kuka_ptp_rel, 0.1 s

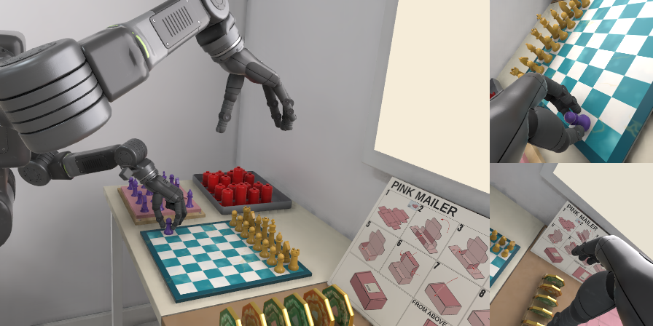R joints 110 76 -84 116 -100 80 -139, 433 -344 412, 5 0 -100, 100 0 5, 96, tips 15 -12 123, 21 106 124, 4 106 125, -13 107 122, -28 104 102. L joints 11 20 -35 112 16 -69 12, 402 66 39, 4 -2 -100, -87 49 -4, 16, tips 15 -31 125, 23 -62 126, 6 -61 125, -10 -42 57, -22 -41 52. Torso joints 374. Base. Camera 88 -1032 565, 42 86 -28, 91 -42 7

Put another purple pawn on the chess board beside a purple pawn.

L: PTP_REL {A1 0.85, A2 0.42, A3 0.64, A4 1.66, A5 1.08, A6 -2.14, A7 0.11}
L: GRIP(25.2)
L: SET_ring({ring_x 0.0, ring_y 0.2, ring_z 2.0})
L: SET_little({little_x 0.4, little_y 1.8, little_z 1.2})
